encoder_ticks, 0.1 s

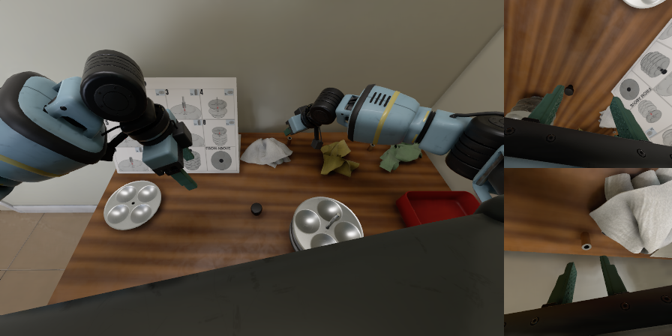R joints 92 44 -88 82 61 -50 32, 652 -263 69, 52 14 -84, -26 97 0, 37. L joints 93 30 -65 112 83 -98 -8, 432 71 214, 2 -21 -98, 100 6 1, 70. Torso joints 456. Base. Camera 155 -15 563, 58 -12 -80, -20 -98 0
3097,2546,1052,2986,2743,1484,2414,37,3108,2385,1304,3328,2992,934,1953,70,456,0,0,2048

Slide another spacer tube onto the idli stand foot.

3098,2545,1052,2983,2746,1483,2409,37,3108,2385,1304,3327,2992,935,1952,70,456,0,0,2048
